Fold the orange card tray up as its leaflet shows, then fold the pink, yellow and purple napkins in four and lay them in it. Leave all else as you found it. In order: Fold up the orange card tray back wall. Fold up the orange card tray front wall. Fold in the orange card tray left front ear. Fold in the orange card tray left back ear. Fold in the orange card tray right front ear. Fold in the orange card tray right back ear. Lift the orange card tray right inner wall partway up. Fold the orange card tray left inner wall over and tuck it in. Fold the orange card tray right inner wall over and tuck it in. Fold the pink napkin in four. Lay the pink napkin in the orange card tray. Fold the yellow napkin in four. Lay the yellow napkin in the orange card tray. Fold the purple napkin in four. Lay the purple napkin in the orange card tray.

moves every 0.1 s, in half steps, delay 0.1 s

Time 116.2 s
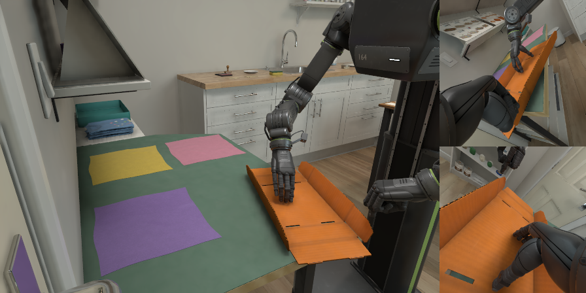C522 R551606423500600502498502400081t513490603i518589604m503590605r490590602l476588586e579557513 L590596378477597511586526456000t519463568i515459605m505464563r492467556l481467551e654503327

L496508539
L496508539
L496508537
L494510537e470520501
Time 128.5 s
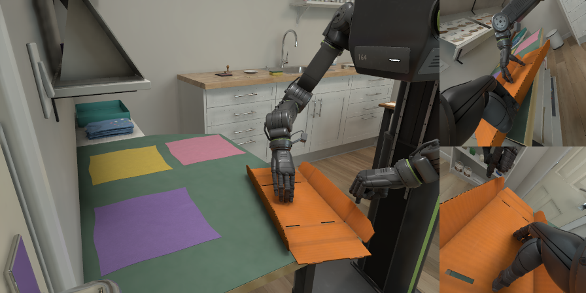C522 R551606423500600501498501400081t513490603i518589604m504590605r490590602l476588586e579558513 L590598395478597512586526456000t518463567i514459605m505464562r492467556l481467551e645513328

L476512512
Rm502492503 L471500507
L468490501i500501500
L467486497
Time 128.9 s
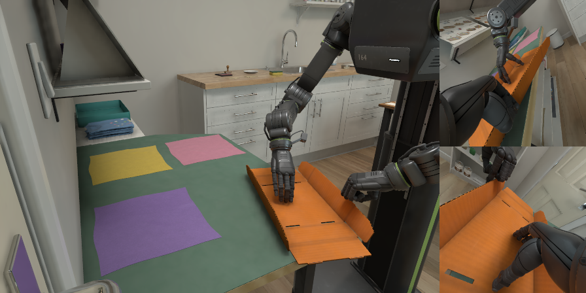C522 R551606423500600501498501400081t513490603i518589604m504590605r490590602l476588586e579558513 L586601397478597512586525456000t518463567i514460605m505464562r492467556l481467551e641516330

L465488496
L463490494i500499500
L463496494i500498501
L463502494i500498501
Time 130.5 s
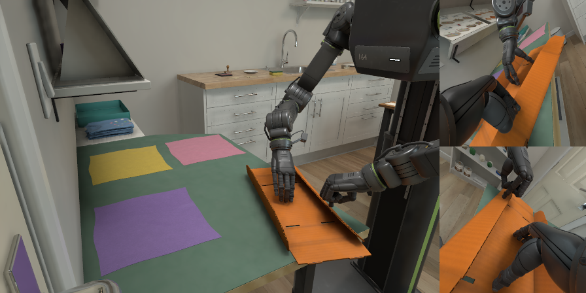C522 R551606423500600501498501400081t513490603i518589604m503590605r490590602l476588586e579557513 L573601396478597512586525456000t518463567i515465603m505464562r492467556l481467551e633517330

Li497487504
Li497484504
hold
Li497483504
Li497484504
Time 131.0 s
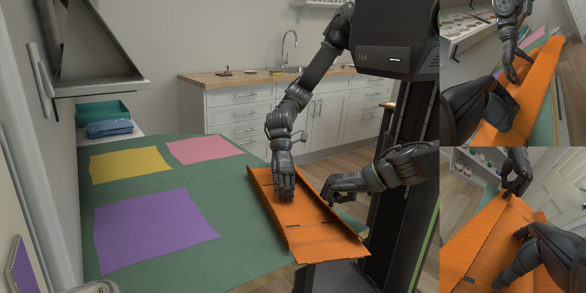C522 R551606423500600502498502400081t513490603i518589604m503590605r490590602l476588586e579557513 L573601395478597512586525456000t518463567i515464603m505464562r492467556l481467551e633517330

Rm504491503
L498500500i497484504
L504496501498498502500i497483504
L509494503i497482504
L513494504i497483503
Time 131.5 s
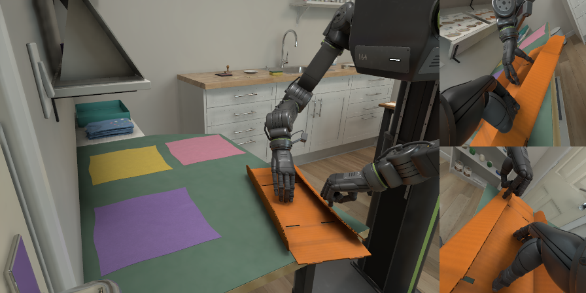C522 R551606423500600501498501400081t513490603i518589604m503590605r490590602l476588586e579557513 L574600395477597512586526456000t518463567i515461604m505464562r492467556l481467551e633517330

L515494504
L517494503
Rm503491502 L517496503i498489501
L519498503i498492501
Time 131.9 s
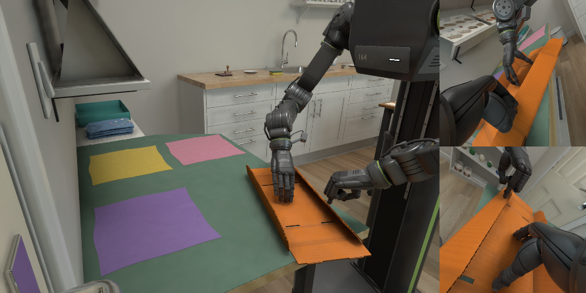C522 R551606423500600501498501400081t513490603i518589604m504590605r490590602l476588586e579557513 L576599396477597511586526457000t518463567i513452607m505464562r492467556l481467551e635516330

L519498505i499494501
L519498505i499497500
Rm502491502 L519502505i500501500
L517504503i500503500
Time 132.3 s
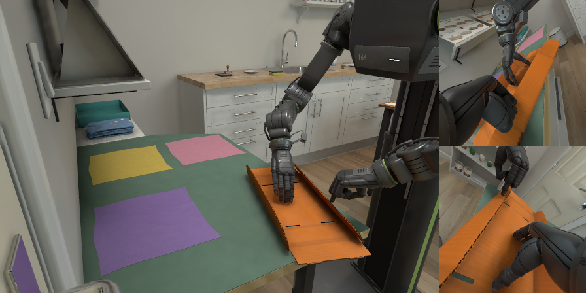C522 R551606423500600501498501400081t513490603i518589604m504590605r490590602l476588586e579557513 L579599396477597512586526457000t518463567i512447608m505464562r492467556l481467551e637516329

L517504503i500505499
L517504503
L517506505i500504499
Rm502491503 L517508505i500503499
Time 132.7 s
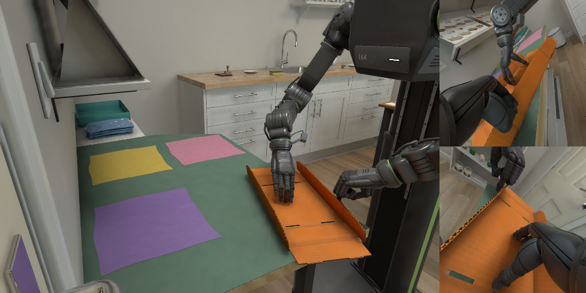C522 R551606423500600501498501400081t513490603i518589604m504590605r490590602l476588586e579557513 L582599396477597511586526457000t518463567i513453606m505464562r492467556l481467551e639516329

L517508503i500503499
L515508504i500503499
L511506502i501504499
hold
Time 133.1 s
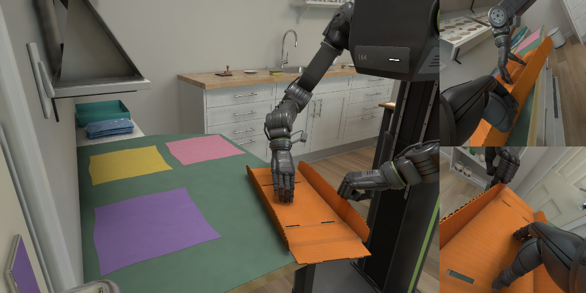C522 R551606423500600501498501400081t513490603i518589604m503590605r490590602l476588586e579557513 L585601397477597512586526457000t518463567i514456605m505464562r492467556l481467551e640517330

Li501504499
hold
Li500501500
Li500499500
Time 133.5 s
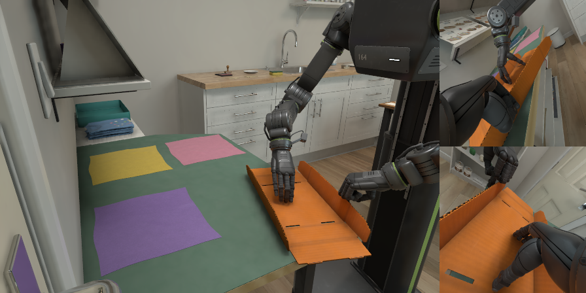C522 R551606423500600501498501400081t513490603i518589604m503590605r490590602l476588586e579557513 L585601397477597511586526457000t518463567i515461604m505464562r492467556l481467551e640517330

Rm502491503
L502498498
L504498487
L506500477i499499501
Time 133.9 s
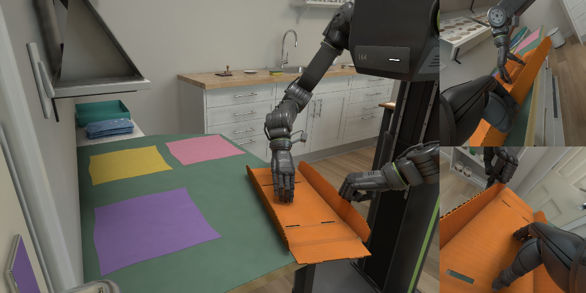C522 R551606423500600501498501400081t513490603i518589604m503590605r490590602l476588586e579557513 L585601397477597511586526457000t518463567i515462604m505464562r492467556l481467551e641517330

L507500468500502500500
L508500464
L510500462
L508498462
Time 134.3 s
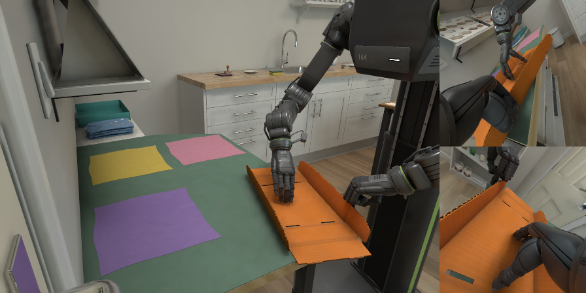C522 R551606423500600501498501400081t513490603i518589604m503590605r490590602l476588586e579557513 L586601391477597512586526456000t518463567i515461604m505464562r492467556l481467551e644514329

L508498462
L508500464
L506500463
L504500463
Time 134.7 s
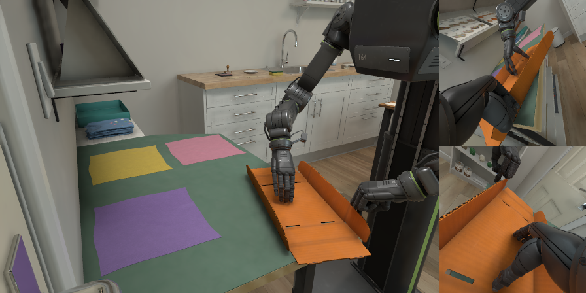C522 R551606423500600501498501400081t513490603i518589604m503590605r490590602l476588586e579557513 L588601385477597512586526456000t518463567i515460604m505464562r492467556l481467551e648511328

L504500463
L502502463
L500502464
L496500464
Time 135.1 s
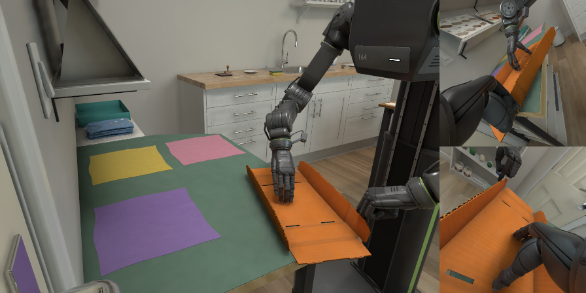C522 R551606423500600501498501400081t513490603i518589604m503590605r490590602l476588586e579557513 L588601378477597512586526456000t518463567i515460604m505464562r492467556l481467551e650508328

L487498472
L476494480
L467492487
L463492494i500501500e482504499
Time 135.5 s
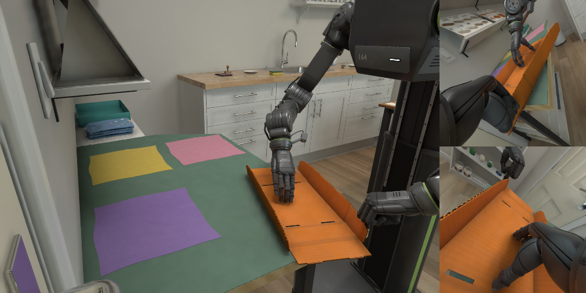C522 R551606423500600501498501400081t513490603i518589604m503590605r490590602l476588586e579557513 L585601373477597512586526456000t518463567i515460604m505464562r492467556l481467551e651507327

L462492500e477502498
L462492504
L463492508i500498501
L466494512
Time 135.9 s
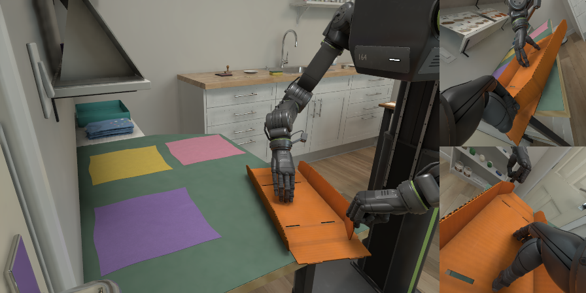C522 R551606423500600501498501400081t513490603i518589604m503590605r490590602l476588586e579557513 L579599373477597512586526456000t518463567i515462604m505464562r492467556l481467551e648507327

L467494518i499497501
L467494522
L469494523
L472494527i500498501
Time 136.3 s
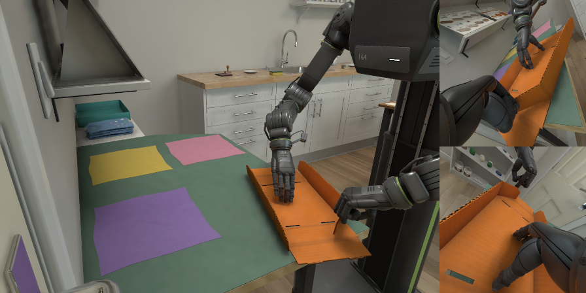C522 R551606423500600501498501400081t513490603i518589604m503590605r490590602l476588586e579557513 L573598376477597512586526456000t518463567i514460605m505464562r492467556l481467551e643509327

L474494529
L477494532
Rm502492502 L481496534
L484498535
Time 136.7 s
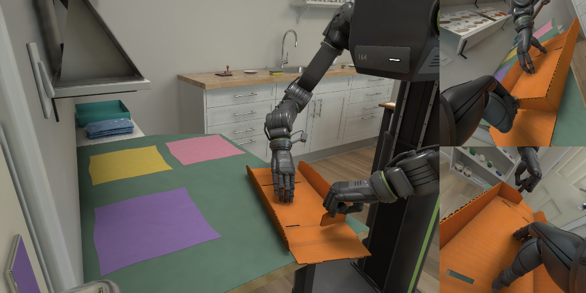C522 R551606423500600501498501400081t513490603i518589604m503590605r490590602l476588586e579557513 L569598381477597512586526456000t518463567i515460605m505464562r492467556l481467551e638510328

L486498537i499499500
L490498538
L495498539
L499500541i499497501
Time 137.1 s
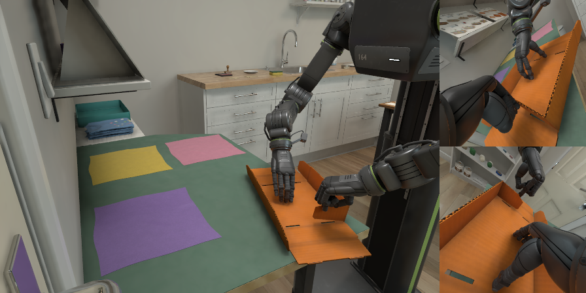C522 R551606423500600501498501400081t513490603i518589604m503590605r490590602l476588586e579557513 L566597387477597512586526456000t518463567i515461604m505464562r492467556l481467551e633511329

L503500540e473508507
L505502540e475508506
L511502539e479510508
L512504534e485512507
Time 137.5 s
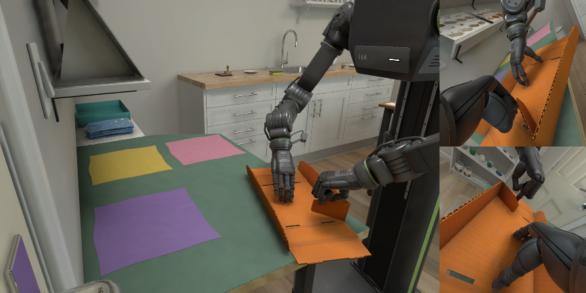C522 R551606423500600501498501400081t513490603i518589604m503590605r490590602l476588586e579557513 L567598394477597512586526456000t518463567i514458605m505464562r492467556l481467551e628513330

L510502525
hold
Rm503492503
Li500501500
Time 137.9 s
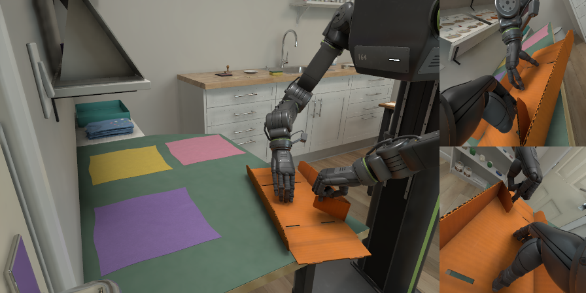C522 R551606423500600501498501400081t513490603i518589604m503590605r490590602l476588586e579557513 L568598397477597512586526456000t518463567i514458605m505464562r492467556l481467551e626514331

hold
hold
Li500501500
L500500498
Rm502492503 L496500490
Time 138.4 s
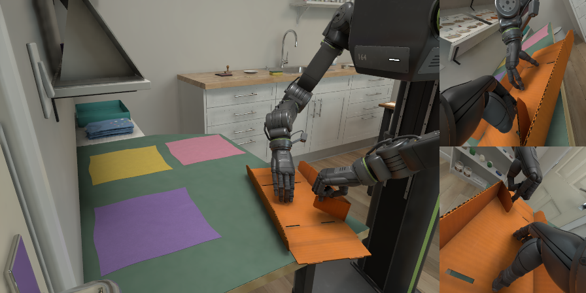C522 R551606423500600501498501400081t513490603i518589604m504590605r490590602l476588586e579557513 L568598397477597512586526456000t518463567i514459605m505464562r492467556l481467551e626514331

L493498485i500501500
L490498479
L492498479
L494498479
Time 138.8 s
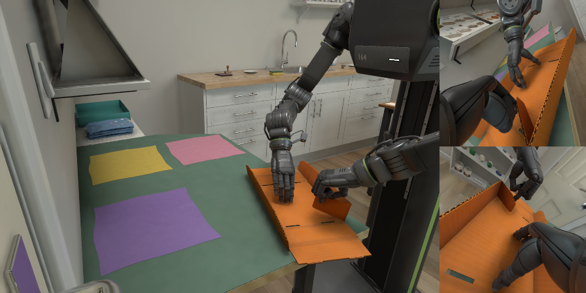C522 R551606423500600501498501400081t513490603i518589604m504590606r490590602l476588586e579557513 L567598395477597512586526456000t518463567i514460604m505464562r492467556l481467551e627514330

Rm502492502 L496498478
L496498478
L498498478
L500498478
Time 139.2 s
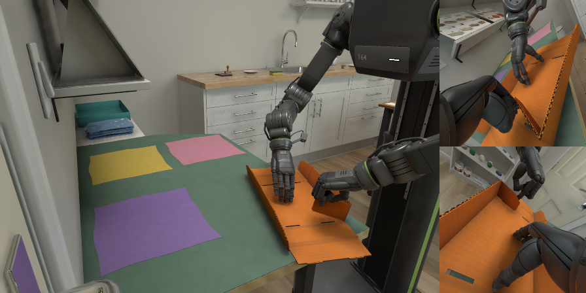C522 R551606423500600501498501400081t513490603i518589604m503590605r490590602l476588586e579557513 L566598391477597512586526456000t518463567i514460604m505464562r492467556l481467551e629512329

L502500477i500499500
L504500477
L505500479i500501500
L505500479i500498501
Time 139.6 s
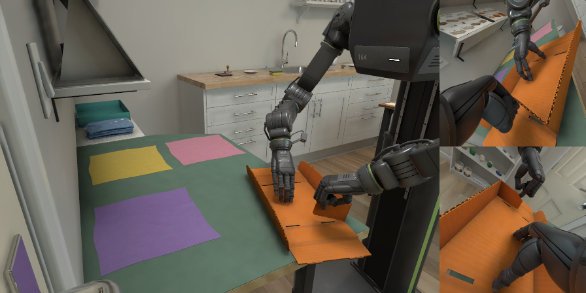C522 R551606423500600501498501400081t513490603i518589604m503590605r490590602l476588586e579557513 L566598387477597512586526456000t518463567i515460604m505464562r492467556l481467551e632511329

L507500479
L508500478i500501500
L511500480i500501500
L513502480
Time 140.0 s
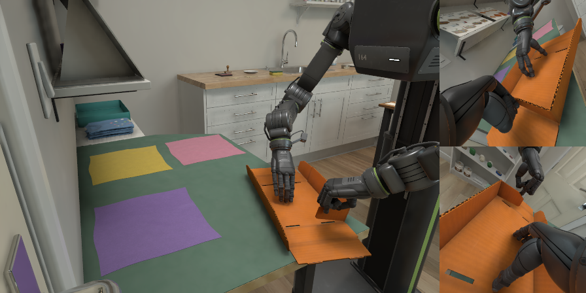C522 R551606423500600501498501400081t513490603i518589604m503590605r490590602l476588586e579557513 L567598383477597512586526456000t518463567i514458605m505464562r492467556l481467551e635511328

L513502482
L513502482
L511502484
hold
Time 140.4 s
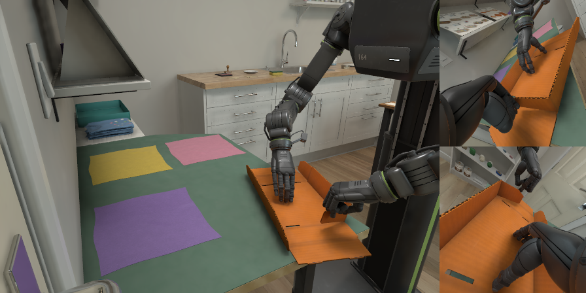C522 R551606423500600501498501400081t513490603i518589604m503590605r490590602l476588586e579557513 L569598380477597512586526456000t518463567i515460605m505464562r492467556l481467551e639510328

hold
hold
hold
L489494496
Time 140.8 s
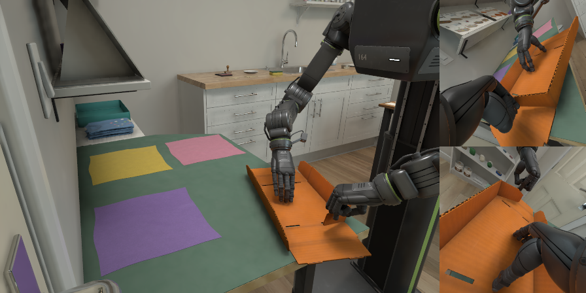C522 R551606423500600501498501400081t513490603i518589604m503590605r490590602l476588586e579557513 L570598378477597512586526456000t518463567i515460605m505464562r492467556l481467551e640510328

L477490486
L461484472
L449480464
L441480461
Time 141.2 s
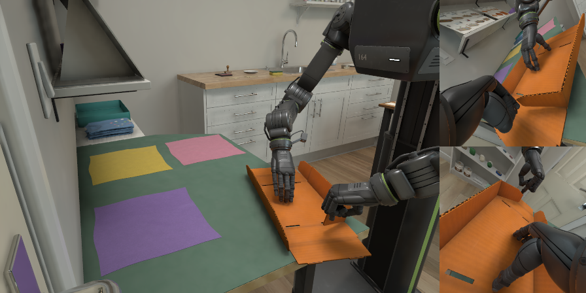C522 R551606423500600501498501400081t513490603i518589604m503590605r490590602l476588586e579557513 L566597375477597512586526456000t518463567i515460605m505464562r492467556l481467551e639510328

L435480464
L431484473
L426488480
L423492487
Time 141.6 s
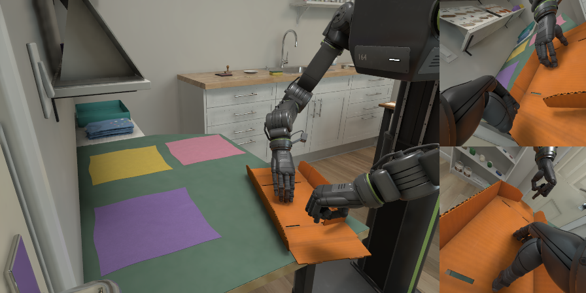C522 R551606423500600501498501400081t513490603i518589604m503590605r490590602l476588586e579557513 L554593369477597512586526456000t518463567i515460605m505464562r492467556l481467551e635509328

L423492489
L423492489
L427496490
L442518492
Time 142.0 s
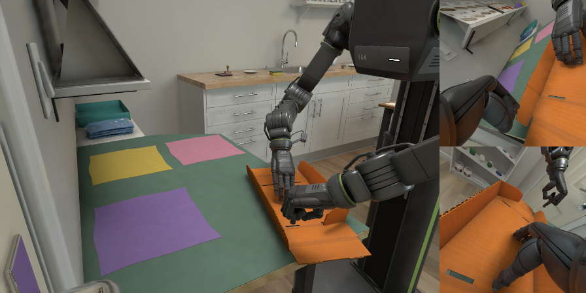C522 R551606423500600501498501400081t513490603i518589604m503590605r490590602l476588586e579557513 L541592367477597512586526456000t518463567i515460605m505464562r492467556l481467551e625509330

L459540497e480560526
L478552500e496566525
L492546499e502558522
L498530500e502534514
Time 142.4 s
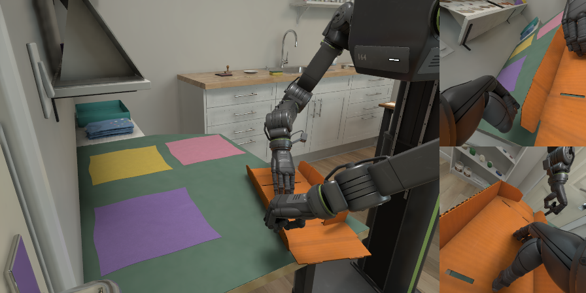C522 R551606423500600501498501400081t513490603i518589604m503590605r490590602l476588586e579557513 L533599367477597512586526456000t518463567i515460605m505464562r492467556l481467551e620517333

Le503518508
Le500506502
hold
hold
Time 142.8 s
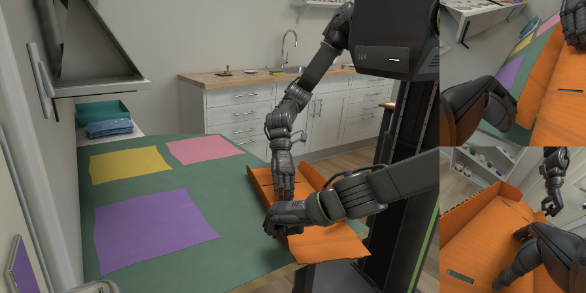C522 R551606423500600501498501400081t513490603i518589604m503590605r490590602l476588586e579557513 L533601367477597512586526456000t518463567i515460605m505464562r492467556l481467551e620521335

hold
L514496500500502500500
L526494500
L537494502
L539494505
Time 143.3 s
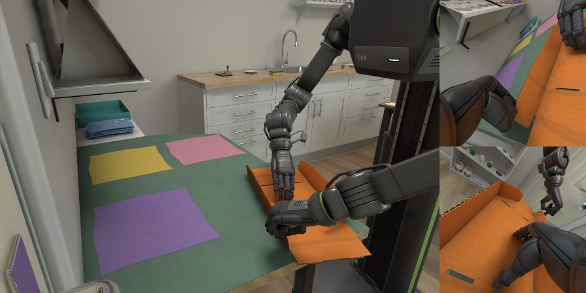C522 R551606423500600501498501400081t513490603i518589604m503590605r490590602l476588586e579558513 L535601366477597512586526455000t518463567i515460605m505464562r492467556l481467551e622521334

L540492509
L539492514
L536492518
L532492523
